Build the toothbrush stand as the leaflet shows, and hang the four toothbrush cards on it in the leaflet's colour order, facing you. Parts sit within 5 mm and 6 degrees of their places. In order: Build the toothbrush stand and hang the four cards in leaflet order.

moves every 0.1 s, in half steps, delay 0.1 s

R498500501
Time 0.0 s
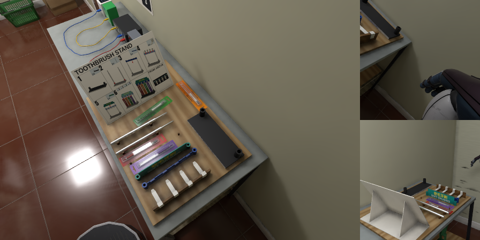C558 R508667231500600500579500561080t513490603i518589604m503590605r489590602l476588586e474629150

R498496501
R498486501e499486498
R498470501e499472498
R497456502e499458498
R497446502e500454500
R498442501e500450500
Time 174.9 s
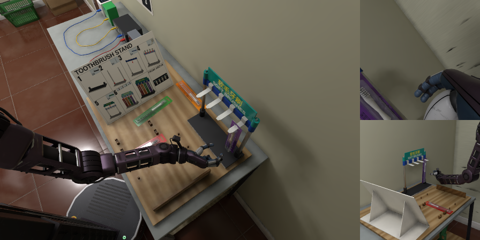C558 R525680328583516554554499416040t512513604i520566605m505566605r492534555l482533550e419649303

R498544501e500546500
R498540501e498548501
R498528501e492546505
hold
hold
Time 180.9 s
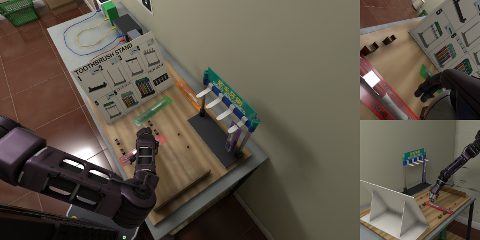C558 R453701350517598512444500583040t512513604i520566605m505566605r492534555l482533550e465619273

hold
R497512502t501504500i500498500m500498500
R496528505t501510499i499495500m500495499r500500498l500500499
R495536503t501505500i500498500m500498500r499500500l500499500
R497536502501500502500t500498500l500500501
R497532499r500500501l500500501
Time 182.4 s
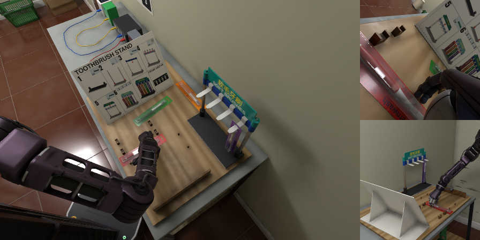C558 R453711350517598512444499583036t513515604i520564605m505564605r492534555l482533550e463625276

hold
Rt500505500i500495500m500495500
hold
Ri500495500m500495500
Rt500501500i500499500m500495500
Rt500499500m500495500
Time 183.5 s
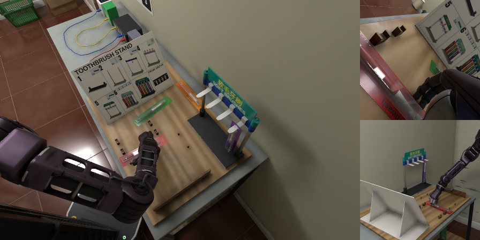C558 R453711350517598512444499583026t513516604i520560606m505551606r492534555l482533550e463625276

Rt501515497i499493498m500496497r500500498l500500498
Rt502522495i499490498m500492496
Rt502521494i499489497m500491496r500500497l501500498
Ri499487497m499490496l501500498
R496494501t502520494r500500498
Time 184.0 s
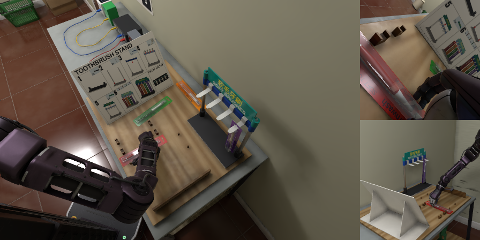C558 R453711350517598512444499583022t513520604i520560605m506551605r492533553l483533548e463625276

R496488501r500500498l500500498
R498474501r500500498l500500498
R498460501
R497460499r500500498l500500498
R496476501
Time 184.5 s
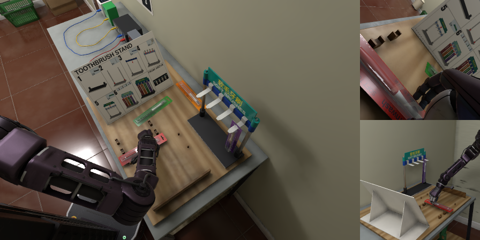C558 R452705350517598512444499583022t512520604i520559606m505551605r492533550l482533545e465622274

hold
Rr500501499l500501499
hold
R498496501
R501476502501500497500
R506450501505500492500t503520494r499501499l500501499
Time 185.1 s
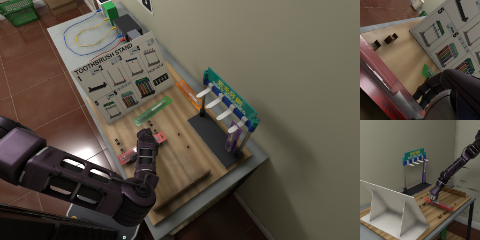C558 R453703350517598512444499583022t512520604i520559606m505551605r492534548l482534543e465620274

R516420502513498484500e509456463
R523400502521498474500e503452450
R528392503527496468500e495456441
R531392504529496467500i498487496r500501499e487466439
R534402504528496465500
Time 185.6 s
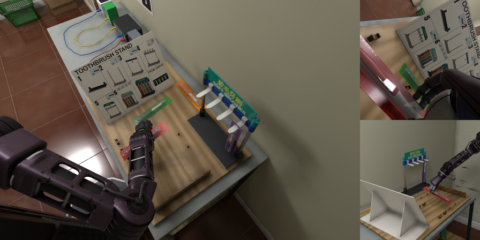C558 R459680351535589529442496582022t512520604i520559606m505551605r491535547l482535542e465610262

R535416506528498465500
R537434509526498464500
R536450512526500464500
R535472513525500465500
R536490515525500465500
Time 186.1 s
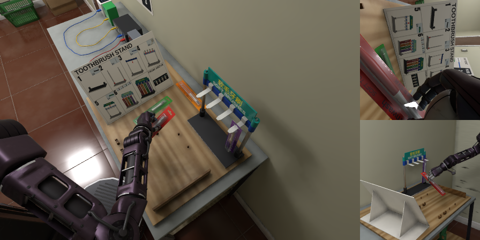C558 R468665354557568546440495580022t512520604i520559606m505551605r491536547l482535542e458614253

R536502515525500462500
R534508516524502463500
R533512517524502463500
R534512519524502463500
R535512518524500463500
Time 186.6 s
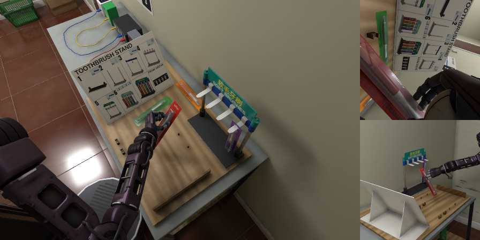C558 R478665358573538557440498580022t512520604i520559606m505551605r491536547l482535542e446630252

R535512518524500463500
R534514516524502463500
R535514518524502463500
R535512518523502466500
R536512519523500466500
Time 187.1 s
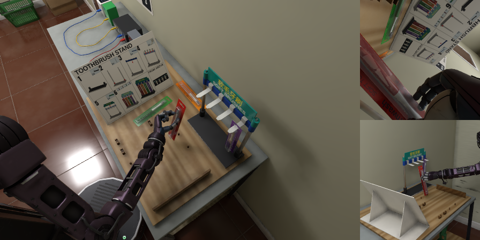C558 R487667362580503560440500580022t512520604i520559606m505551605r491536547l482535542e437644261

R536512519520500468500
R538510521519502471500
R539506523513502480500
R539504527508502487500
R539500527
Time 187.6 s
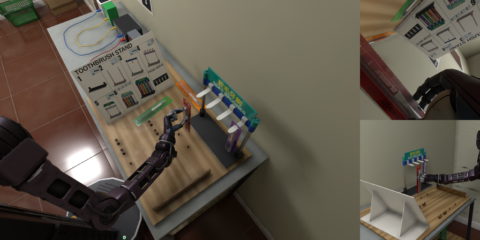C558 R496669367578479559440501580022t512520604i520559606m505551605r491536547l482535542e436650274

R535500525501500497500
R521500515
hold
hold
hold
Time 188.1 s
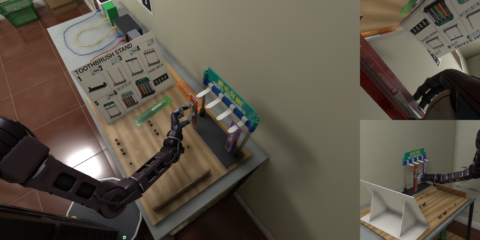C558 R501669370578478559440501580022t512520604i520559606m505551605r491536547l482535542e440649280

R503494505499502498500
R509492511
R514492515499502498500
R514498515t504520494m500491496
R516500513
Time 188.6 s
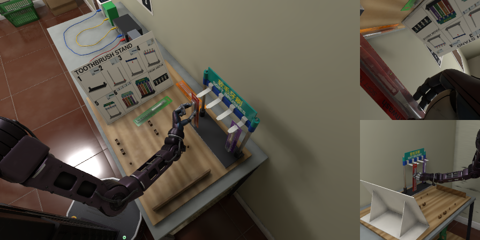C558 R503668372578477558441502581022t512520604i520559606m505550605r491536547l482535542e441649282

R520500516
R525500517
R529498522
R529498522
R528498520
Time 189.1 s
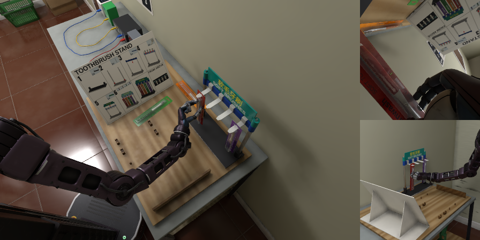C558 R510668376578477558441502581022t513520604i520559606m505550605r491536547l482535542e445647289

R519500514
R507502507
hold
hold
hold
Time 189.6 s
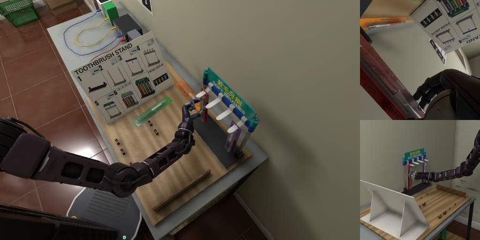C558 R512668378578477558441502581022t513520604i520559606m505550605r491536547l482535542e447646293

R496500498t502515496i499489497m500494497
R494500499t501505499i500496499m500498499
R494500499t500499500i500501500m500501500
Rt500497500i500504500m500503500
Rt500496500i500506500m500505500
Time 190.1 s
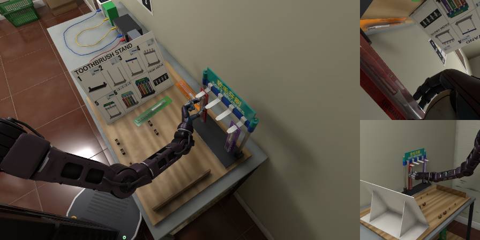C558 R512668378578477558441502581026t512517604i520560605m505553605r491536547l482535542e447646293

R496498498t501492500i500506500m500515500r500500503l500499503
R483498489t500496500m500512500r500499503
R464498478i500501500r500498506l500498505
R443500463t500501500r500499503l500499502
R433492455498500501500l500500501
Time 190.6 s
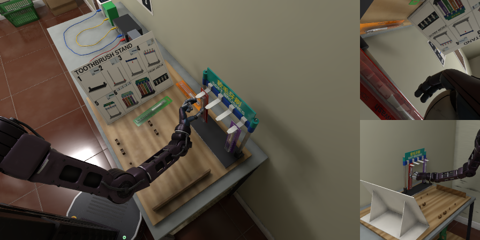C558 R506668374578478558441503581041t513512604i520566605m505566605r492534552l481533547e443648286

R442458462492500510500r500500502l501500501
R462420475486500519500l501500502
R483390489483500525500
R496380501481500526500r500500502
R502378506480500528500l500500501
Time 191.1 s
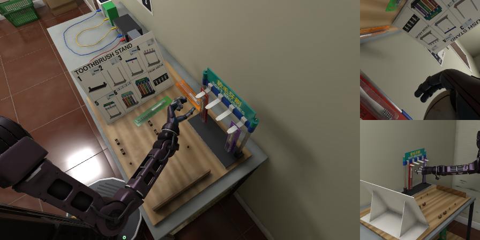C558 R499651368581496559441503581040t513513604i520566605m505566605r492534554l482533549e447638265

R502382506480498528500l500500501
R500390507481498526500
R500404507484500523500
R500426507488500518500
R499446506492500513500
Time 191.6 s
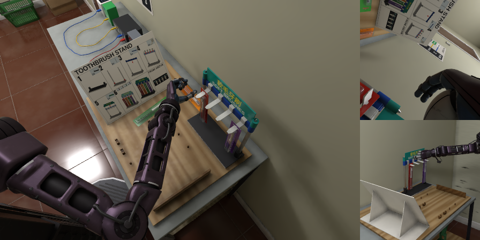C558 R500628369579521558440503580040t513513604i520566605m505566605r492534555l482533550e465608261

R498470504495500508500
hold
hold
hold
B500500501
B504503509
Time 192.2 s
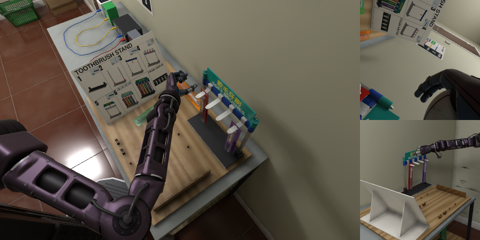C558 R500624369578525558440502580040t513513604i520566605m505566605r492534555l482533550e467603261

B510509525
B517516543
B521521557
B525524567
B526525569
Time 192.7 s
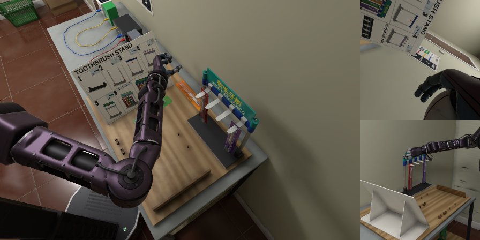C558 R479624402568524569428502569040t513513604i520566605m505566605r492534555l482533550e464603290

B525523565
B521520556
B516515544
B509509526
hold
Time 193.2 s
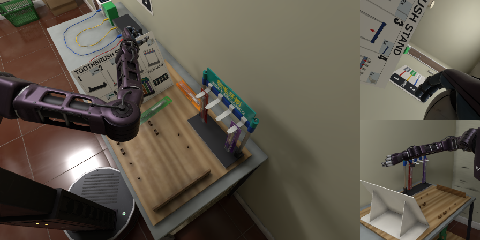C558 R449625434554525580417503556040t513513604i520566605m505566605r492534555l482533550e455603321

hold
hold
hold
hold
R495500503
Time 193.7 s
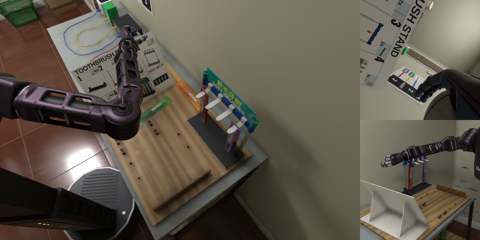C558 R450625433554524580417502556040t513513604i520566605m505566605r492534555l482533550e455603320

R498506501
R499516498e500514500
R497528499e500528500
R497542499e500542500
R497552502e498550501
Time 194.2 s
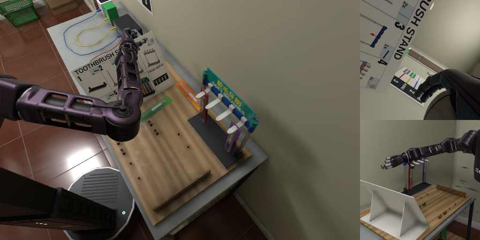C558 R450629433554524580417502556040t513513604i520566605m505566605r492534555l482533550e455608320

R498554501e498552501
R498550501e500548500
R497548499e500548500
R497548499e500548500
R497548499e500548500
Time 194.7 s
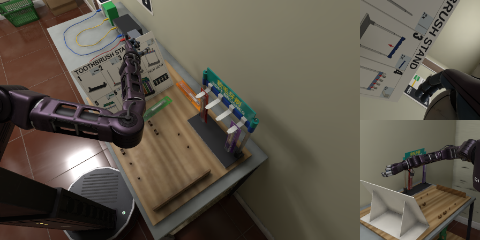C558 R450642433554524580417502556040t513513604i520566605m505566605r492534555l482533550e455620320

R498548501e500548500
R497544502e501546502
R497544502e501544502
R496544501e500544500
R497542499e500542500
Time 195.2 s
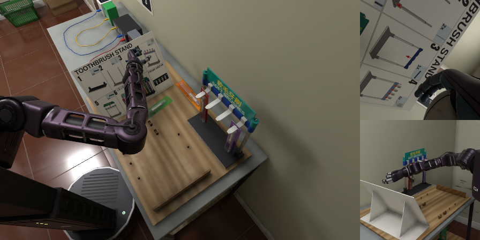C558 R450653433554524580417502556040t513513604i520566605m505566605r492534555l482533550e455631321

R497542499e500542500
R497544499e500542500
R498542501e500542500
R498542501e500542500
R498540501e500540500
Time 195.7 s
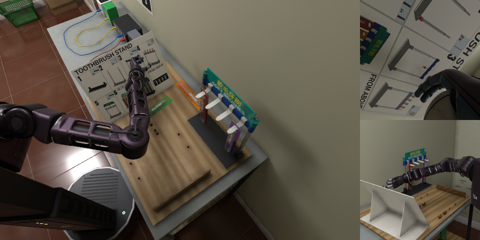C558 R450663433554524580417502556040t513513604i520566605m505566605r492534555l482533550e455641321

R497536499e502536499
R497528499e503532501
R497518499e503522501
hold
hold
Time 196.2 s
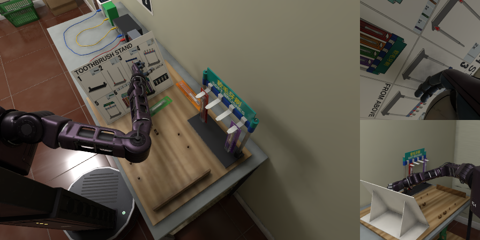C558 R450669433554524580417502556040t513513604i520566605m505566605r492534555l482533550e455648320

hold
hold
hold
R504502499500506507500
R511504498500512514500
R518506495501518523500
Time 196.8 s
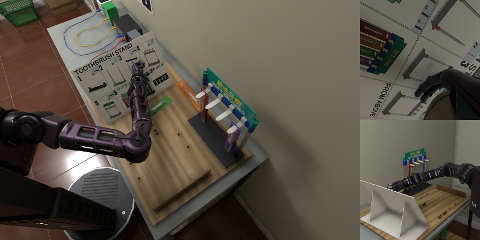C558 R451669433556527578419499558040t513513604i520566605m505566605r492534555l482533550e455649320

R523508495501522528500
R524508494502526532500
R526508495503526534500
R524508494503526534500
R526508495502526532500
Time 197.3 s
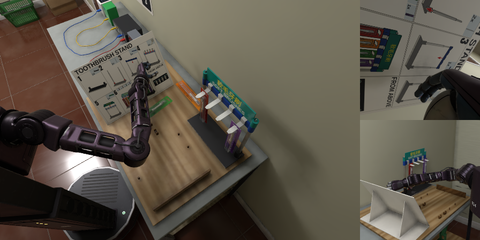C558 R457672431562541567435479573040t513513604i520566605m505566605r492534555l482533550e452658319

R524508494502526532500
R526508495503528534500
R526508495503528534500
R526508495501526535500
R526508495501526535500
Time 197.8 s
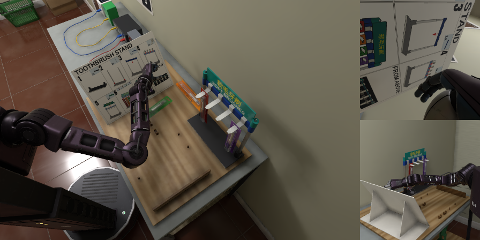C558 R464675429561558554461463584040t513513604i520566605m505566605r492534555l482533550e448666321

R527506494502526532500
R527508494502528532500
R529508493502528532500
R529512493499530532500
R533512493499530532500
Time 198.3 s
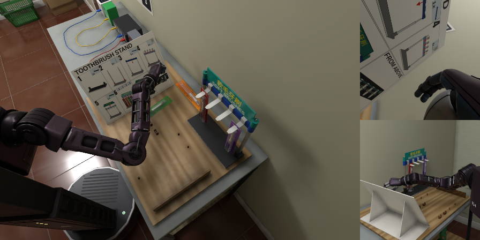C558 R471677428554573542492455589040t513513604i520566605m505566605r492534555l482533550e445672324

R536516493498530530500
R538518492497530528500
R539520491494532528500
R542522492493534526500
R544524490492534524500
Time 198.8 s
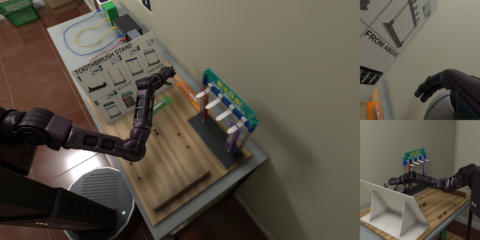C558 R480682425543586527526460588040t513513604i520566605m505566605r492534555l482533550e444674330

R546526489491534523500
R550528489489536524500
R550530489488536522500
R553530489487536520500
R550532489486534519500
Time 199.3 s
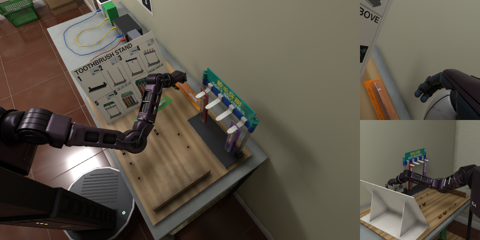C558 R492690422530595508556476579040t513513604i520566605m505566605r492534555l482533550e445672339

R552534488483534518500
R554536488482534516500
R550534489484532515500
R544530490484528513500
R535522491488522510500
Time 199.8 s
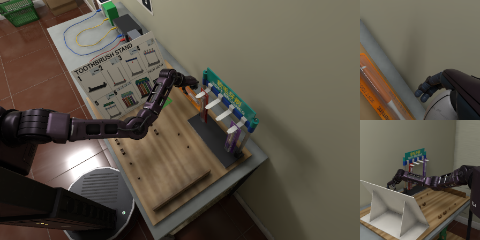C558 R504699419516598488578495563040t513513604i520566605m505566605r492534555l482533550e445666351

R526516493492516505500
R511508495497510502500
R503502498
hold
hold
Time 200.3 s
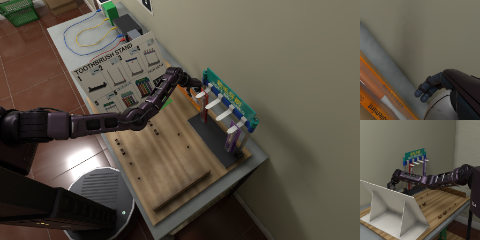C558 R508701418512598483582500557040t513513604i520566605m505566605r492534555l482533550e445663356

hold
R496514498t500504500i500498500m500498500
R496528498t500510499i500495499m500495499r500500499l500500499
R496536498t500505500i500497500m500498500r500499500l501500500
R497536499t500498500i500501500r500500501
R497532499i500502500r500500501l500500501
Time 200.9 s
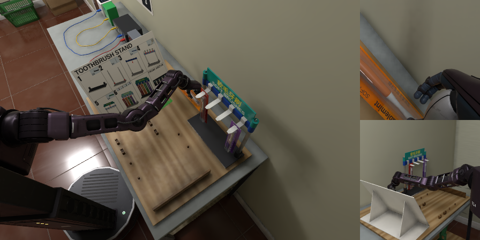C558 R507707418512598483582500557032t513518604i520563605m505563605r492533555l482533549e444665357

R496528498
R496516498
hold
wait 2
Rt500505500i500496500m500495500
hold
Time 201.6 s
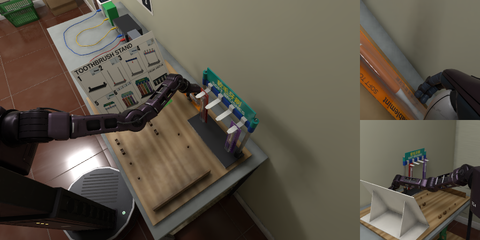C558 R507711418512598483582500557036t513515604i520564605m505563605r492534556l482533550e443666357

Ri500496500m500495500
Rt500504500i500496500m500495500
Rt500499500i500501500m500495500
Ri500501500m500495500
Rm500495500
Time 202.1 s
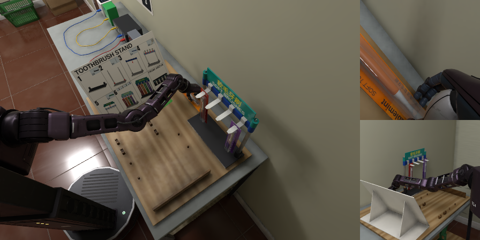C558 R507711418512598483582499557027t513518604i520561605m505555605r492534556l482533550e443666357

Rm500495500
Rt500504500i500498500m500499499
Rt501513498i500495499m500496498r500500498l501500499
Rt502520495i499491498m500493496l501500498
Rt502521494i499490498m499490496r500500497
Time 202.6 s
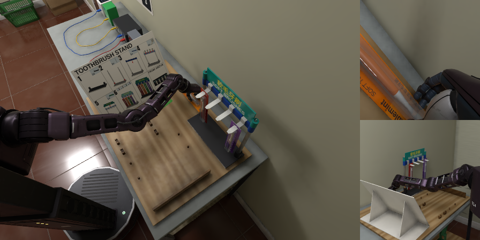C558 R507711418512598483582500557024t513520604i520560605m505552605r492534555l482533550e443666357

Ri499488497m499489495l500500498
Rr500500498l500500498
R497494499r500500498
R497488499t502520494r500500498l501500498
R499474498
R499460498r500500498l500500498
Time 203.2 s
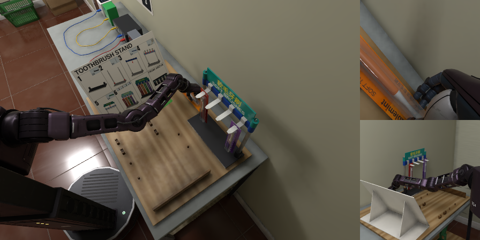C558 R507710418512598483582499557022t512520604i520560605m505552605r492534551l483533546e443666357

R497460499
R497474499
Rr500501498l500501499
hold
hold
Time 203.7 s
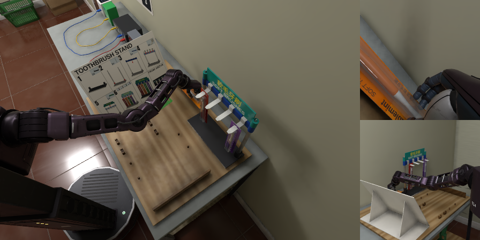C558 R507704418512598483582500557022t512521604i520560605m505552605r492534548l482534544e444664356

R488480503
R476460506499498498500
R453442495503492493500
R436438475508484487500m500490496r500501499l500501499e520514413
R425438451511476481500e523512375
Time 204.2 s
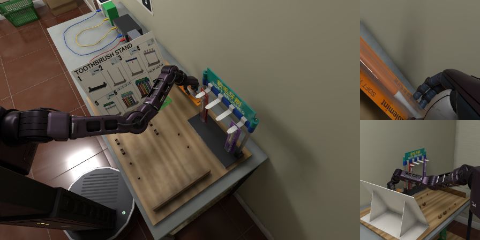C558 R500695417517598486579495560022t512521604i520560605m505552605r492535548l482535543e446666348

R425440437514472477500e522498366
R426442431514470477500e514490364
R428442430514470477500e504486371
R434446431512472475500e487498384
R441450431510472472500e472514394
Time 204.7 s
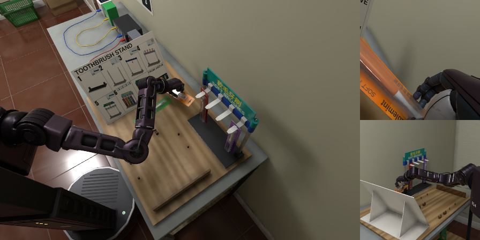C558 R485681402538593504560473575022t512521604i520560605m506552605r492535547l482535543e448665318

R455456434508474468500
R466462436505474468500
R479470442501476466500e453522421
R489478447499478465500e453516428
R503486453498480463500
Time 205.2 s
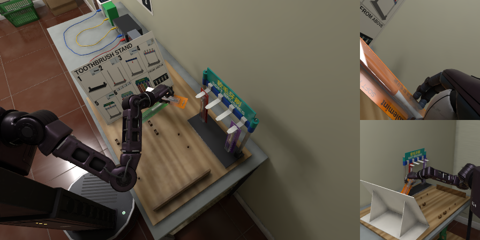C558 R478672388558579517534457584022t512521604i520560605m506552605r492535547l482535543e438670298

R510492457495482463500
R518496462494484461500e469486441
R520498465494484461500e472482446
R520500465494484461500t504520494r499501500e470484450
R520502465494484461500
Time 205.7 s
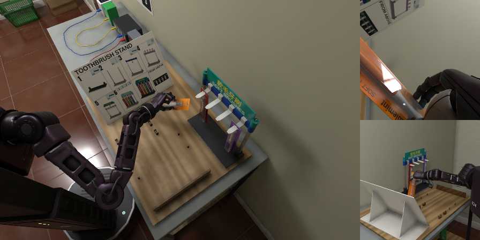C558 R483671379577559524508454589022t513521604i520560605m506552605r492535547l482535543e430668284

R520500465494484461500
R521502467494484461500
R521500467494484461500
R520500468494486461500
R521500467494486461500
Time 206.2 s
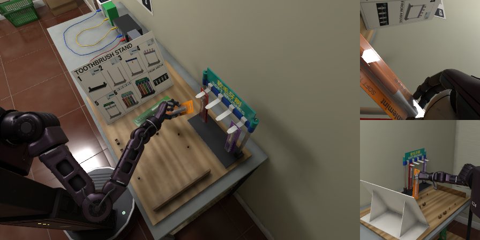C558 R489670371589533532482460590022t514520604i520560605m506551605r491536547l482535543e423666277

R521500467494484461500
R521500467492484462500
R522500464492484462500
R523500466494486461500
R523500466494486461500
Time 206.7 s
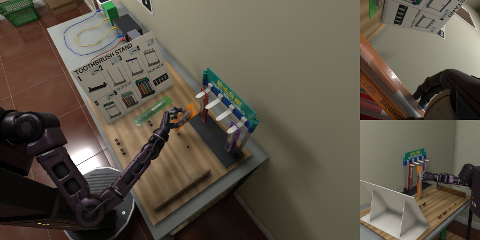C558 R495669362590507543460475588022t514520604i520560605m506551605r491536547l482535543e420667274

R525500465494486461500
R525500465492484462500
R526498466493486464500
R526498474494488468500t501521494
R531498489496490476500
